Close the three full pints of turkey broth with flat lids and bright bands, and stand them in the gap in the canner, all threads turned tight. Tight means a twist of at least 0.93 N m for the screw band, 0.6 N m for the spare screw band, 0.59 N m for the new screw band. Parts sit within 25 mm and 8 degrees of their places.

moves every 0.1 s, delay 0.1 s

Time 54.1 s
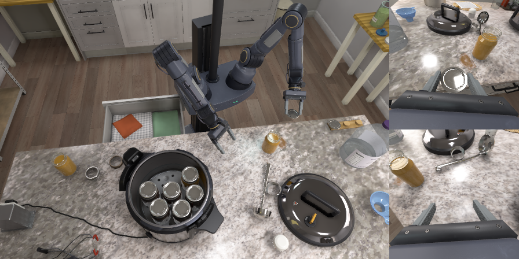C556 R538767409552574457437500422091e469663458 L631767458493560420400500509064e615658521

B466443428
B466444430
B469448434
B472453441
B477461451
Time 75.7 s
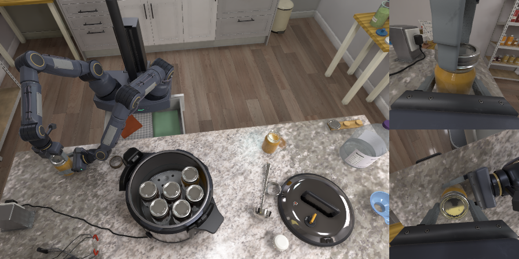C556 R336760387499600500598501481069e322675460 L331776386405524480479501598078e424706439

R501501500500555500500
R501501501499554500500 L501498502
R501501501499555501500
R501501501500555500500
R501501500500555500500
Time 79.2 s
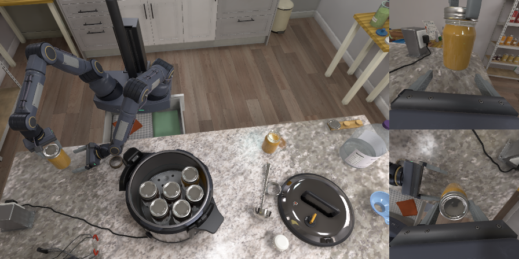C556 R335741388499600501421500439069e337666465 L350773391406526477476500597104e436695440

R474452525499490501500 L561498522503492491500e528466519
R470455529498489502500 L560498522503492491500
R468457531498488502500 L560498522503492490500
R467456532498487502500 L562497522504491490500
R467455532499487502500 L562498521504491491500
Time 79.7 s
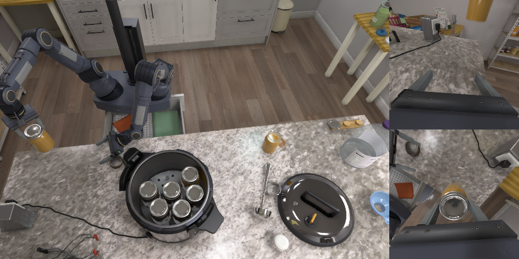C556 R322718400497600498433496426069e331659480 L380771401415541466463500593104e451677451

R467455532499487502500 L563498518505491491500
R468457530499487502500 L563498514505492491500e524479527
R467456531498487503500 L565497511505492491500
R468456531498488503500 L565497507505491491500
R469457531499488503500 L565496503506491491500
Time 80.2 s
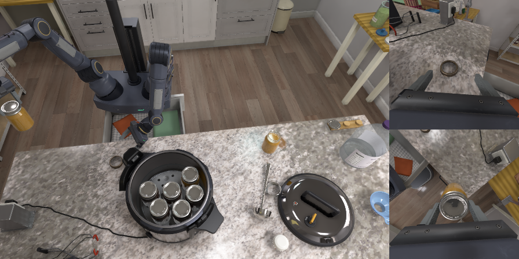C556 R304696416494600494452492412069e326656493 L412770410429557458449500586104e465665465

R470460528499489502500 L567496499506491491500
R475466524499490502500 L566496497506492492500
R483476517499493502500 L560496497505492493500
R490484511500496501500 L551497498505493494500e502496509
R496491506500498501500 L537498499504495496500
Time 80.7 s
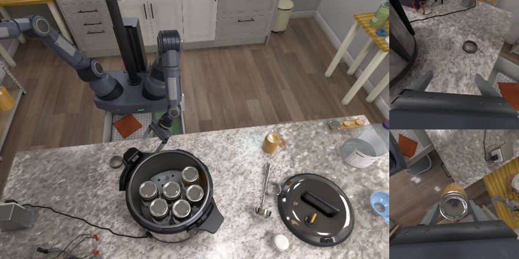C556 R290678429492599492469490405069e324656497 L445768410445570455437500577104e474660477

L522498499502497497500
L511499500
hold
hold
hold
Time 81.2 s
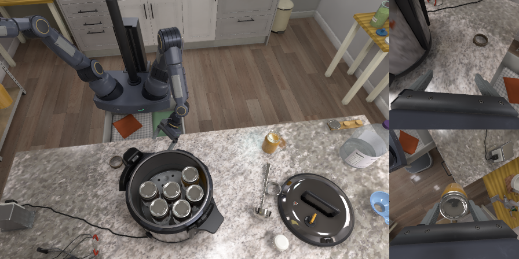C556 R289677430492599492471490405069e324656497 L456767410450574455433500574104e474659479

R500497501499500500500
hold
B500504503
R501497502500500500500 B501511509
B502519516
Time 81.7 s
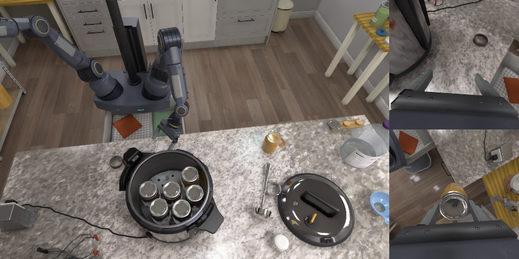C556 R289677429492599491471489405069e325656496 L456767410450574455433500574104e474659479

B502527523
B502534530
B502542536
R503497502 B503548541
B503555546
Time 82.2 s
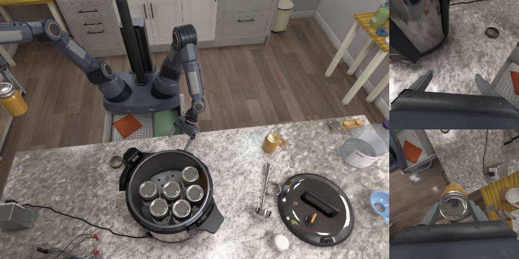C556 R313677419493599491480490403069e343656489 L481767414455574450426500568104e493659485

B502559551
B502564555
B502569559
B503572561
B502574563
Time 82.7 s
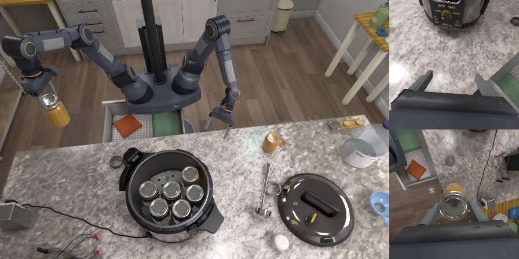C556 R366677405495599490498490401069e382656479 L532767431465574443415500553104e531659503

B502574564
B502576566
B503575565
B503574563
B502573562
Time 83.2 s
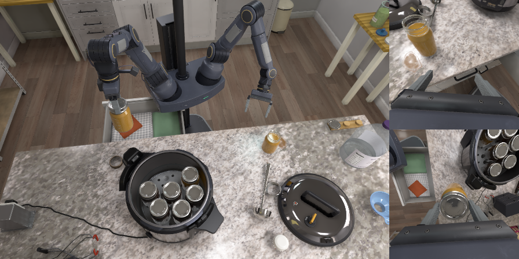C556 R434677401497599489521490403069e432656476 L590767464478574436405500532104e572659534

B502569559
B502564555
B503560552
B502554547
B502547541
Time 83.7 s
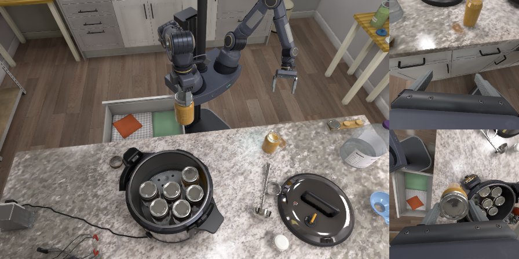C556 R495677411500599489541490409069e478656485 L634767506492574433401500511104e602659569

B502543537
B503534529
L499499500 B502527523
B501519516
B501512510
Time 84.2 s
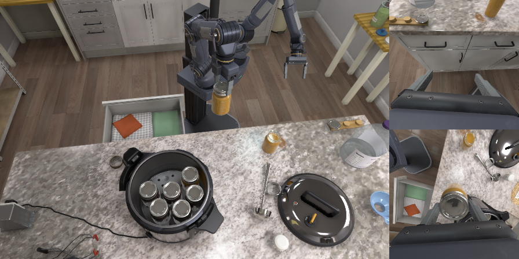C556 R530676423501599488551490415069e503656493 L656768533500574433400500499104e616659593

B502502501
B507493488
B516482472
B525472455
B532463443
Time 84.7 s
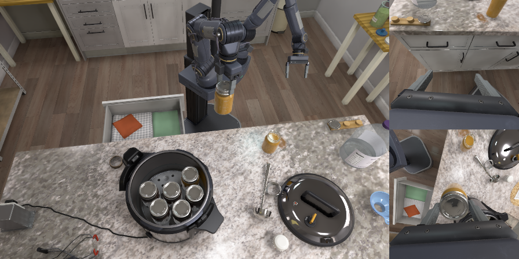C556 R528676421501599488550489414069e504656491 L657767530499574432400500501104e618659589

R498499498 B537458434
B540454428
B539455428
B536458433
B532463441
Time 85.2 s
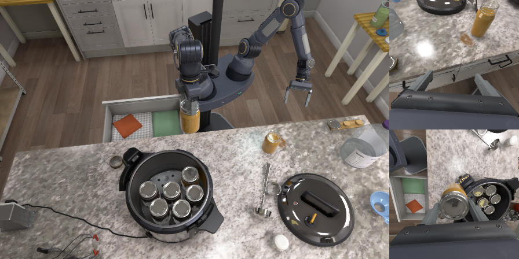C556 R492677397498599489529490405069e484656473 L641768473483574435403500524104e618659541

B525471454
B517481470
B508492487
hold
hold
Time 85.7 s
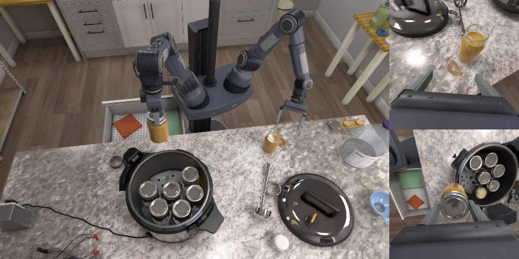C556 R465677388497599489514490402069e469655464 L625767441475574438408500538104e612659512

hold
hold
hold
hold
hold
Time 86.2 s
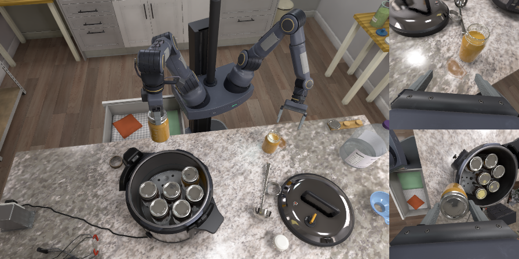C556 R466677388497599489515490402069e469656464 L625767442475574438407500538104e612659512

hold
hold
R500500496499506499500
R499502489499514499500
R497506480498524498500
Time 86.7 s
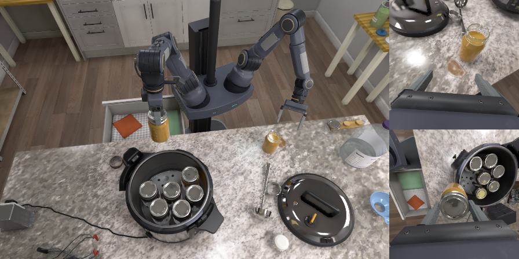C556 R466677388497599489512489401069e470656463 L626767442475574438407500538104e612659512

R496509474497532497500
R496510470497537495500
R496510469497537495500
R496510469497537495500
R495510471497536496500
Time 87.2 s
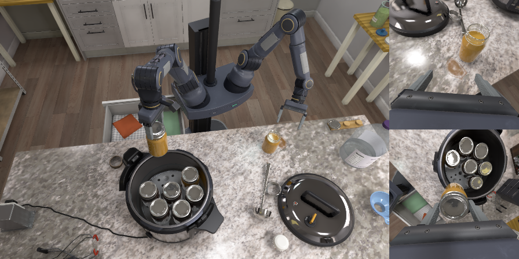C556 R465683374497599487458487410069e474661450 L626767442475574438407500538104e612659512

R496507478498529497500
R498504485498520498500
R500500494498510499500
R500498500
hold
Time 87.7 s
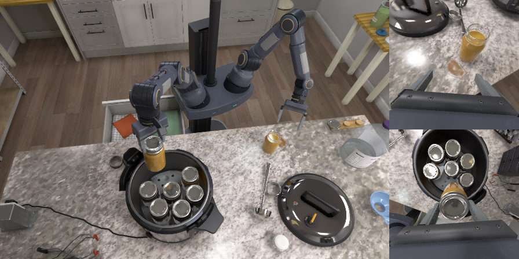C556 R463687362496599486423488438069e476669438 L625767442475574438407500538104e612659512

hold
hold
R500502501500500499500
R498508500501500498500
R498515499503500499500
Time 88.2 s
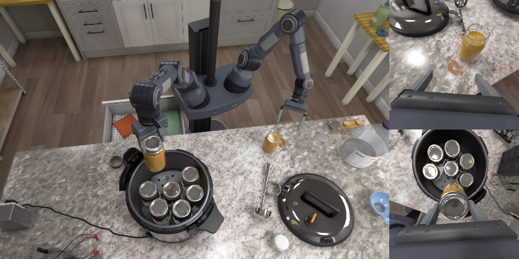C556 R463688362497599485422488438069e476668438 L626767442475574438407500538104e612659512

R498521498504500499500
R499523497505500499500
R499523497505500499500
R500523497505500499500
R500523497504500498500
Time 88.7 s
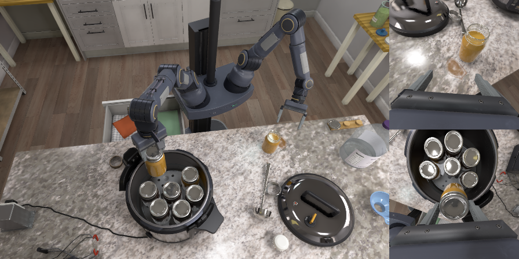C556 R462699360499600493422495437069e475671435 L626767442475574438407500538104e612659512

R499524498504500499500
R499525499503500500500
R500525501
R501526502
R500527503
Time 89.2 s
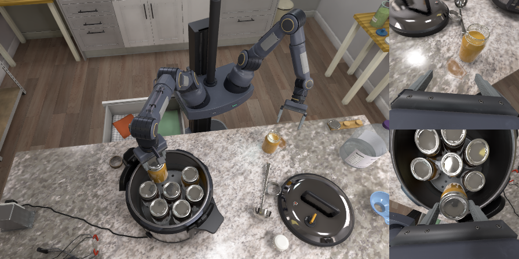C556 R462714358500600499422500437069e475672434 L625767442475574438407500538104e612659512

R500527502
R500524502
R501521502
R499517501
R497514500
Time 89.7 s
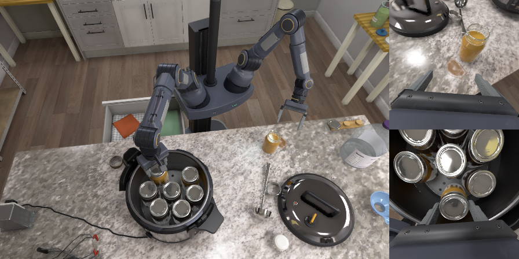C556 R462728358500600499422500437069e474670436 L626767442475574438407500538104e612659512

R493509499501500500500
R490505498
R489502498
R490501498
R494502499
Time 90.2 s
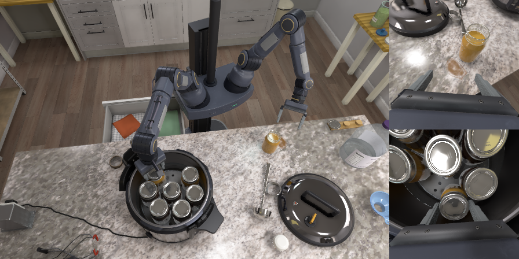C556 R458733357501600500422500437069e473673434 L626767442475574438407500538104e612659512

R498503500
hold
hold
hold
hold
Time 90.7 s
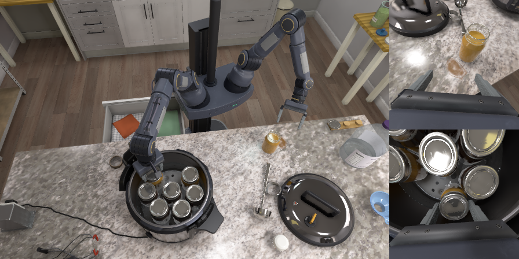C556 R456734356500600500422500437069e473674433 L626767442475574438407500538104e612659512

R499502502500500500512
hold
hold
hold
R501498501
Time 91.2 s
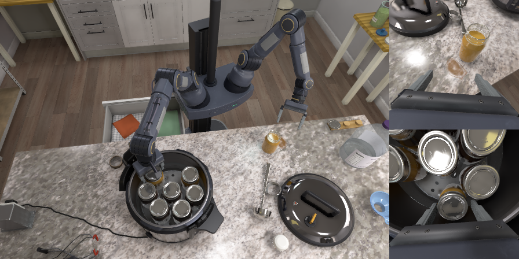C556 R456735356500600500422500437081e472674433 L626767442475574438407500538104e612659512

R501492501
R501485501
R500477501
R501470502499500500511
R507462503
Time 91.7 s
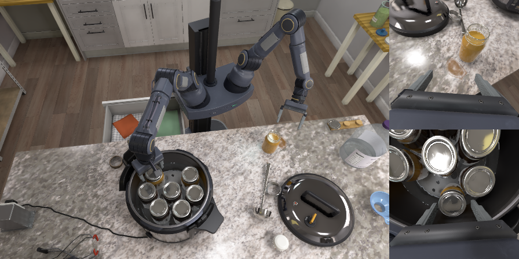C556 R456730356500600500422500437081e473674433 L626767442475574438407500538104e612659512

R516457505499500501500
R535466508
R551479512
R561487515
R560489515
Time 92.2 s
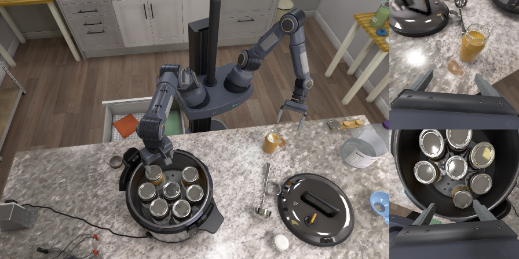C556 R469713359499600498422499437092e478670436 L626767442475574438407500538104e612659512

R561489515
R560489514
R561489514
R560491514
R560495514497499500500
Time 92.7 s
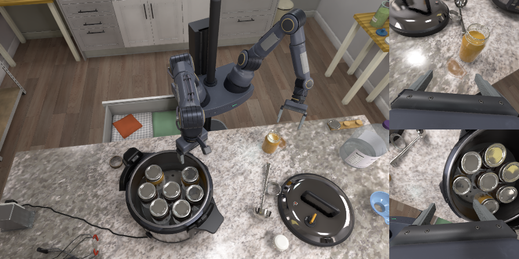C556 R501708366499600498422498437092e488664443 L626767442475574438407500538104e612659512

R561502513494498500500
R558513511488496499500e507489519
R554525508482494497500
R547536505477492492500
R543544503475491487500
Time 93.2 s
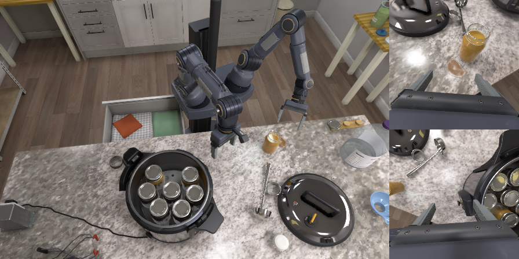C556 R531712371500599483425489434092e494659451 L626767442474574438407500538104e612659512

R538547503477489480500
R537547504480487475500
R531541505486488474500
R525533505492490476500e484508484
R518525503495491479500e481513476
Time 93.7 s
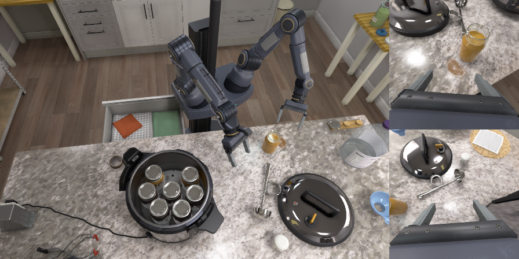C556 R552735374538580454434488426092e486656457 L626767442474574438407500538104e612659512

R512520502497493484500e477516473
R506512501498496489500e477516477
Re486510487
R500500500
R500499501500499500500
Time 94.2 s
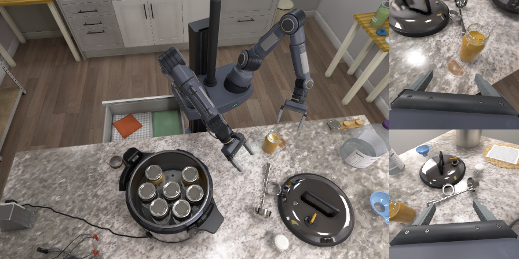C556 R558744375561566455441500420092e477662447 L626767442474574438407500538104e612659512

hold
hold
hold
hold
R498499500
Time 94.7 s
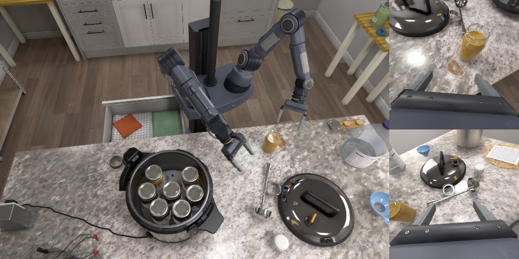C556 R559744375561566456441500419092e476662447 L626767442474574438407500538104e612659512

hold
hold
hold
B500502500
B501511500
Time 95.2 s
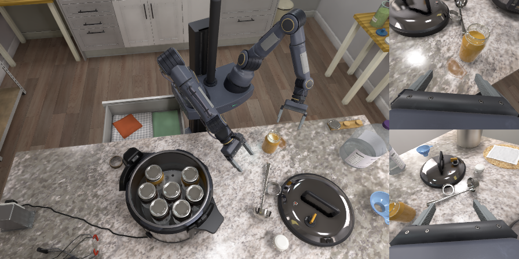C556 R558744374561566456441500419092e476662447 L626767442474574438407500538104e612659512

B501525500
B502540500
R504499503 B503551500
B504560499
B503561499
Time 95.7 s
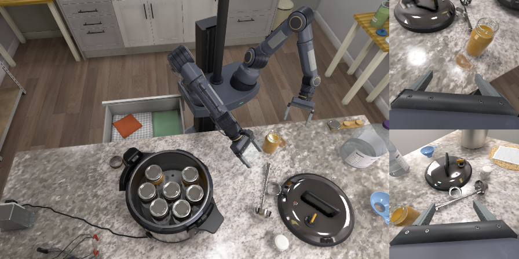C556 R571744380561566456441500419092e490662453 L639767448475574438407500538104e626659518

B503561500
B503554500
B503545500
B502533500
B501517500
